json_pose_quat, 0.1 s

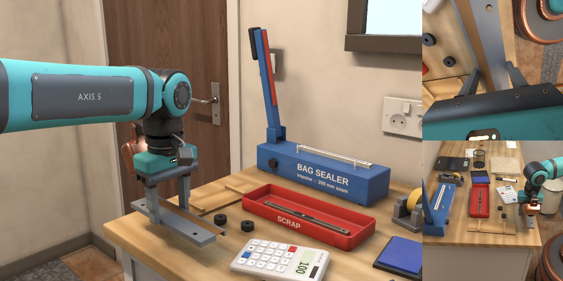R 450 280 60, 0 0 -100, -95 -32 0, 57. Base. Camera 246 -423 417, 37 88 -29, 92 -39 -4
{"arm": {"position": [0.450, 0.280, 0.060], "rotation": [0.001, -0.812, 0.583, 0.001], "gripper": 0.057}, "base": [0.000, 0.000, 0.000]}

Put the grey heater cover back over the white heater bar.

{"arm": {"position": [0.471, 0.284, 0.120], "gripper": 0.047}}
